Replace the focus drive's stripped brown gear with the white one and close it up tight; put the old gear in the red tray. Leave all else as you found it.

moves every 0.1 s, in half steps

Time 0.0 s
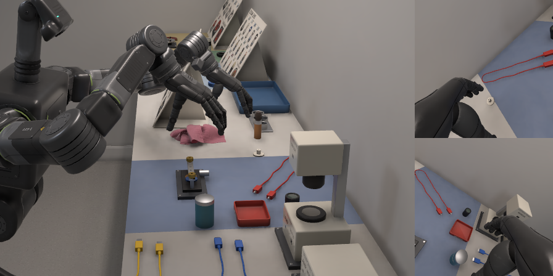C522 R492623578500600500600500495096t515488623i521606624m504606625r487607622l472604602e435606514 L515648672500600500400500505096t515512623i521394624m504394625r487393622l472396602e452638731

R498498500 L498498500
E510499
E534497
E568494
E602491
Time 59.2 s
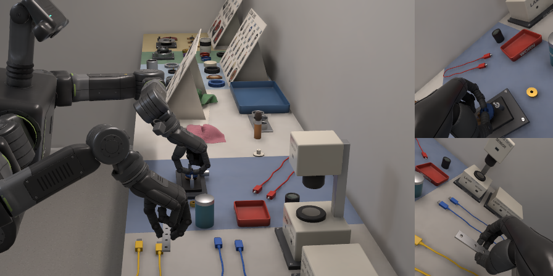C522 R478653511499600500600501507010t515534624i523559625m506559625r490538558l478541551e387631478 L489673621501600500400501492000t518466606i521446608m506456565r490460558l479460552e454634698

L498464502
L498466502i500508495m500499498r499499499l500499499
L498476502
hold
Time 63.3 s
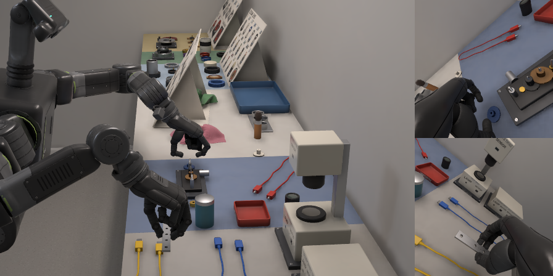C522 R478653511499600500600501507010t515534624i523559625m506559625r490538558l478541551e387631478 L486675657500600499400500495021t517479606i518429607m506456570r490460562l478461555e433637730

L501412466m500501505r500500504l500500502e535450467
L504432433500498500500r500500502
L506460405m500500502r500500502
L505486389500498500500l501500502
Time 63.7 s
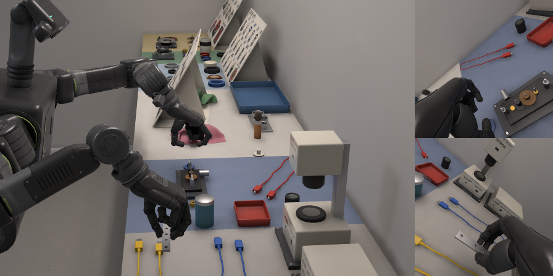C522 R478653511499600500600501507010t515534624i523559625m506559625r490538558l478541551e387631478 L487664644499600500400499494020t516477606i517428608m506457574r490460565l478460557e442630721

L505496391
L504508409500498498500
L502516432l500500501e530500433
L501526460
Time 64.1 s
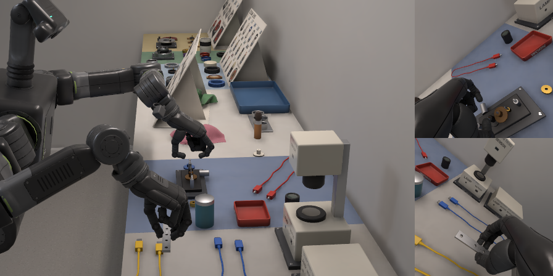C522 R478653511499600500600501507010t515534624i523559625m506559625r490538558l478541551e387631478 L488667627500600500400500493020t516477606i517428608m506456574r490460566l479461559e452630705

L499528484500500500500
L500520500
L498508502
L498500502
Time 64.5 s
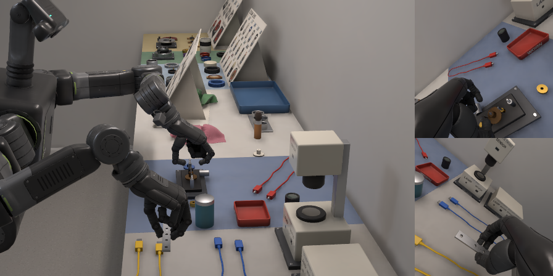C522 R478653511499600500600501507010t515534624i523559625m506559625r490538558l478541551e387631478 L489670626500600500400500493020t516477606i517428608m506456574r490460566l479461559e452631703

hold
hold
L498508502t501495500i500505500
L498520502
L498530502i501505500
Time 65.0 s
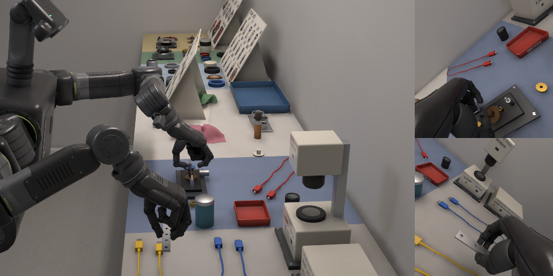C522 R478653511499600500600501507010t515534624i523559625m506559625r490538558l478541551e387631478 L489673626500600500400500493014t517473607i517432608m506456574r490460566l479461559e452632703

L498528502i500505500
L498524502t500499500i500505500
L498518502t500499500i500505500
L498510502t500497500i500505500
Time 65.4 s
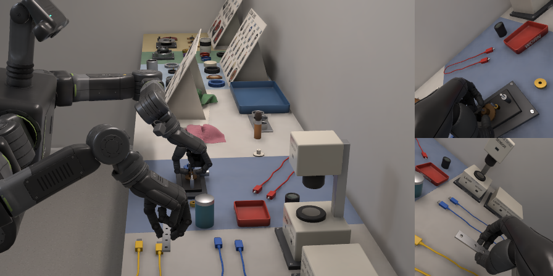C522 R478653511499600500600501507010t515534624i523559625m506559625r490538558l478541551e387631478 L489677626500600500400500493009t517471607i518438608m506456574r490460566l479461559e452635703

Lt500496500i500505500
Lt500496500i500505500
Lt500496500i500505500
Li500505500
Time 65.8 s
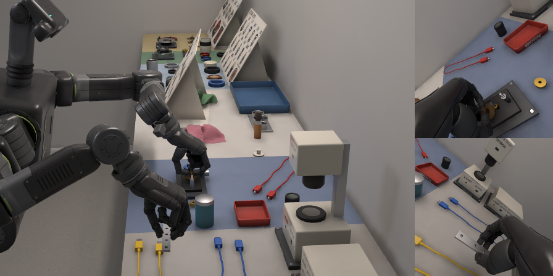C522 R478653511499600500600501507010t515534624i523559625m506559625r490538558l478541551e387631478 L489677626500600500400500493002t517467607i518444608m506456574r490460566l479461559e452636703

Lt501502500i501505500
Lt500500499i500502499
Lt501496497i501504497m500500498r500500498l500500499
L498496500t501491496i501505496m500500497r500500497l501500497
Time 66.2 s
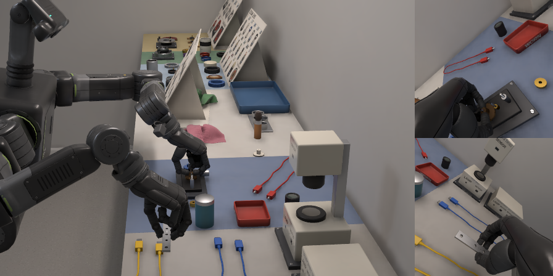C522 R478653511499600500600501507010t515534624i523559625m506559625r490538558l478541551e387631478 L489677626500600500400500493001t518467606i519446608m506456573r490460565l478461559e452636703

L498494500i502506496m500500497
L498492500t500492497i501508496m500500497r500500497
Li501508496m500500497r500500497l500500498
L498492500m500500497l500500498
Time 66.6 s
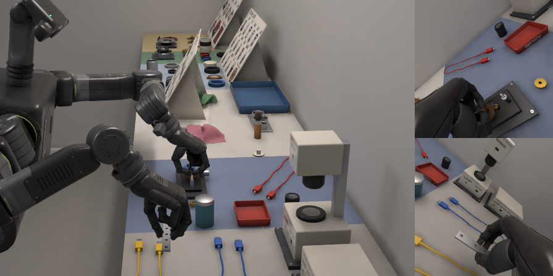C522 R478653511499600500600501507010t515534624i523559625m506559625r490538558l478541551e387631478 L489677626500600500400500493000t517466607i519446608m506456569r490460561l479460555e452636703

L498492502m500500497r500500497l500499498
L498486502
L498480502m500500497r500499497l500499498
L498472502
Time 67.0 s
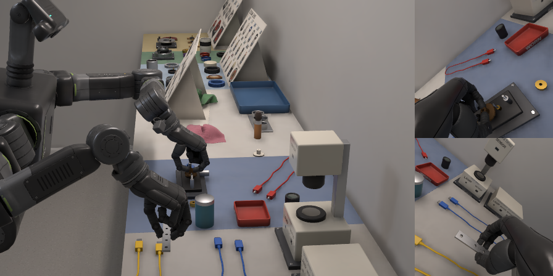C522 R478653511499600500600501507010t515534624i523559625m506559625r490538558l478541551e387631478 L489674626500600500400500493000t517466606i519446608m506456566r490459558l479459553e452635703

L498464500m500500497l500499498
L498460500i502508495m500499498r499499498l500499498
L498462502
L498474502e502480498
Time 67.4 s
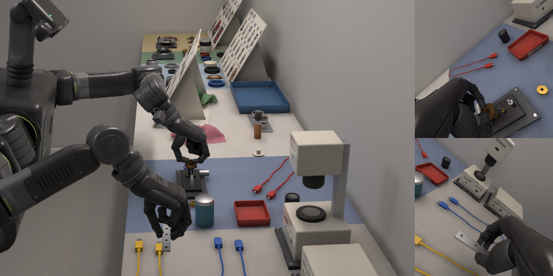C522 R478653511499600500600501507010t515534624i523559625m506559625r490538558l478541551e387631478 L489668626500600500400500493000t517466606i520445608m506455563r490459556l478458551e452631703

Lt501494497i501507496m500500499r500498499
Lt501496498i500505497
Lt500497498i499504497m500500501r500499501l500500501
hold
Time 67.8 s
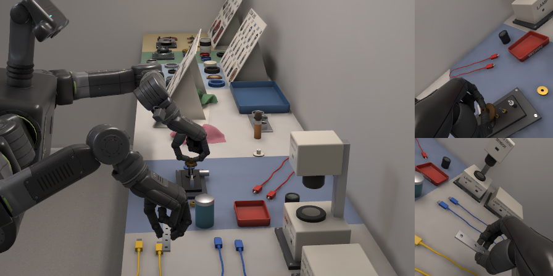C522 R478653511499600500600501507010t515534624i523559625m506559625r490538558l478541551e387631478 L489667626500600500400500493001t518466606i519445608m506455563r490457556l478458551e453630703

L500490498t500497499l501501501
L505476494m500500501r500500501
L514460481500506500500
L527454468500514500500
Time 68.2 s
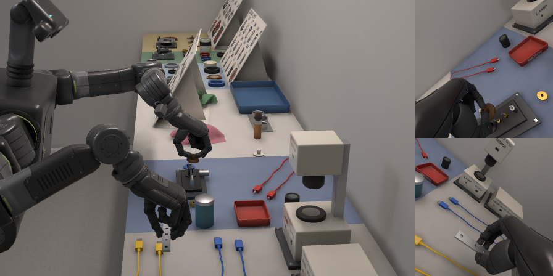C522 R478653511499600500600501507010t515534624i523559625m506559625r490538558l478541551e387631478 L491663624500600500400500495001t518466607i519445608m506455564r490457557l479459552e453628701

L536456457500524500500
L542460452500534498500
L544468450498540498500
L544476448498540498500
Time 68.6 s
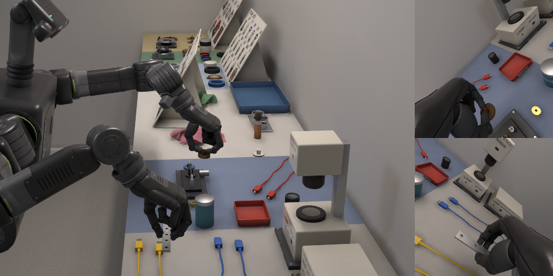C522 R478653511499600500600501507010t515534624i523559625m506559625r490538558l478541551e387631478 L499656615500600500401500516001t518466607i519445608m506455565r490457557l479459552e455625695

L548482446498540498500t500496498i501506497
L547488444500542498500t500495497m500500499r500500499l500499499
L547494444500542498500t500494497i501507496
L547498444500542500500i502508495e510500447
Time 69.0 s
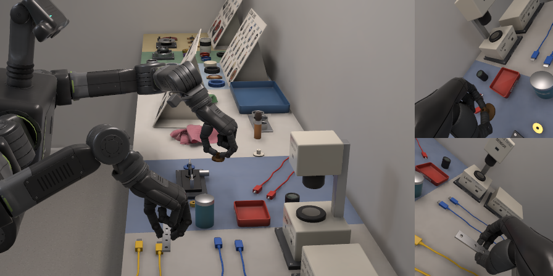C522 R478653511499600500600501507010t515534624i523559625m506559625r490538558l478541551e387631478 L508655604500600500409500542000t518466606i519445608m507455564r490457557l478458551e457625687

L547500444498540500500t501493497m500500499e509500443
L548500446498540498500r500499499
L548504446498542498500
L546512446500542498500e502498424
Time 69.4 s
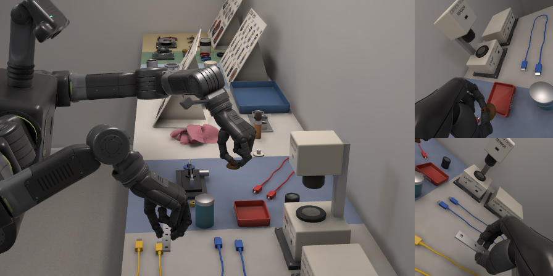C522 R478653511499600500600501507010t515534624i523559625m506559625r490538558l478541551e387631478 L518655593500600500423500564000t518466606i520445608m507455563r490457556l478458551e459626676

L544522448500542500500e497490418
L542532450500540498500e495486412
L538540457500532498500e490494410
L535550463500520498500e484508411
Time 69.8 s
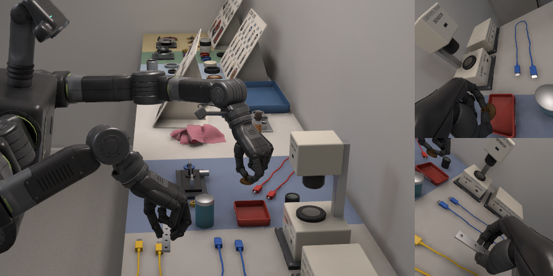C522 R478653511499600500600501507010t515534624i523559625m506559625r490538558l478541551e387631478 L525662584499600500441499580000t518466606i520445608m507455563r490457556l478458551e458624660

L524552474e486518429
L511548487
L502534498
Lt500496498i500506496
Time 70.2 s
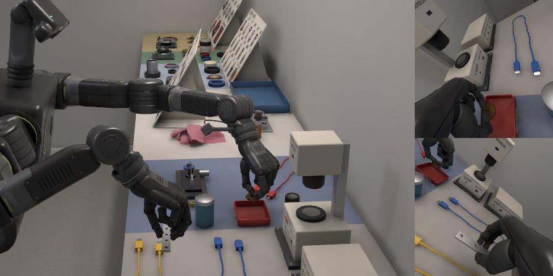C522 R478653511499600500600501507010t515534624i523559625m506559625r490538558l478541551e387631478 L528671581500600500442499582000t518466606i520445608m507455563r490457556l478458551e456627651

Lt500498499i499504497
Lm500500501r500501501l500500501
Ll500501501
Lm500500502
hold
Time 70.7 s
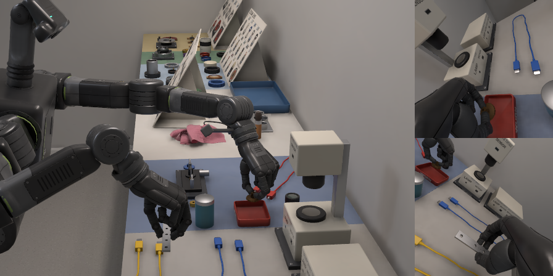C522 R478653511499600500600501507010t515534624i523559625m506559625r490538558l478541551e387631478 L528671581500600500442500581001t518466606i519445608m507455565r490458557l478459552e456628652

hold
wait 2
L496508504
L496520504
L497532506
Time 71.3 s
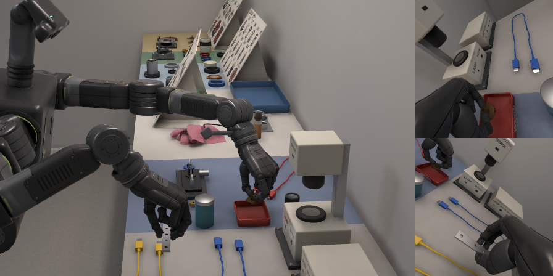C522 R478653511499600500600501507010t515534624i523559625m506559625r490538558l478541551e387631478 L528673581500600500442500581001t518466606i519445608m507455565r490458557l478459552e457629652

L496534504498500498500
L496534504
L498528502
L498524500
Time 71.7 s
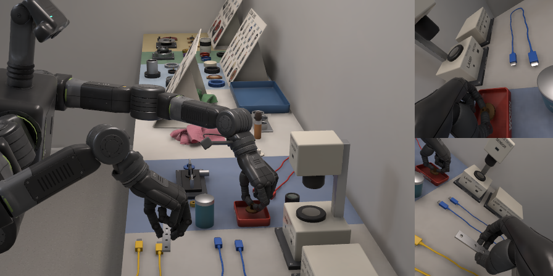C522 R478653511499600500600501507010t515534624i523559625m506559625r490538558l478541551e387631478 L528680582500600500442501581001t518466606i519445608m507455565r490458557l478459552e457633654

L498518500
L496514500
L496510502
hold
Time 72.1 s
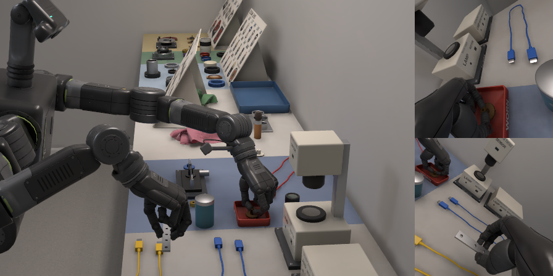C522 R478653511499600500600501507010t515534624i523559625m506559625r490538558l478541551e387631478 L528683581501600500442501581001t518466606i519445608m507455565r490458557l478459552e457635654

hold
hold
L496498502500502500500i501504498r500500501
L496498502500504500500t500499500i500501500r500500501
Lt500501500i500499500r500500499
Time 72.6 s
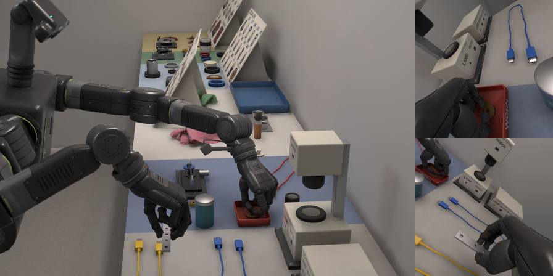C522 R478653511499600500600501507010t515534624i523559625m506559625r490538558l478541551e387631478 L528683581501600500443501582001t518466607i519445608m507455565r490458558l478459552e457635654

Lt500502500i500499500r500500499
L498496502i500498499
L498494502t500503500i500498500
L498484502t500505500i499493500m500500501r500500501l500500501
